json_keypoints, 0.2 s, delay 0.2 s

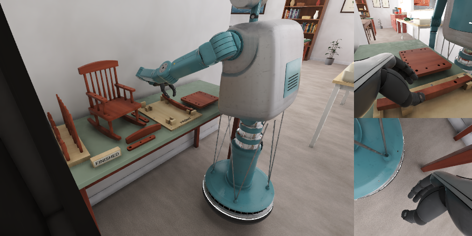R 31 -301 386, -67 -6 -74, 74 7 -67, 30, tips 15 24 124, 21 69 125, 4 69 125. L 471 182 796, -67 -2 -74, 3 100 -6, 33, tips 15 -23 124, 21 -70 125, 4 -70 126. Base. Camera -376 928 1260, 64 -60 -49, -69 -73 0
{"right": {"points": [110.9, -294.5, 475.3, 12.4, -302.9, 402.9, 49.2, -299.4, 369.5], "thumb": [14.6, 24.4, 124.0], "index": [21.1, 68.9, 125.4], "middle": [4.2, 69.5, 125.0]}, "left": {"points": [551.7, 184.5, 885.1, 471.6, 207.8, 794.8, 470.2, 155.4, 797.9], "thumb": [14.9, -22.7, 124.3], "index": [20.8, -70.2, 125.4], "middle": [4.3, -70.3, 125.5]}, "base": [0.0, 0.0, 0.000]}

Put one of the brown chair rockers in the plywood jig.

{"right": {"points": [110.9, -295.0, 475.5, 12.4, -303.4, 403.1, 49.2, -300.0, 369.7], "thumb": [14.8, 24.2, 124.0], "index": [21.1, 69.1, 125.5], "middle": [4.2, 69.6, 124.9]}, "left": {"points": [551.1, 185.5, 904.6, 470.8, 208.4, 814.6, 469.4, 155.9, 817.8], "thumb": [15.0, -22.8, 124.3], "index": [20.3, -70.7, 125.4], "middle": [4.3, -70.4, 125.5]}, "base": [-0.2, 0.1, 0.000]}
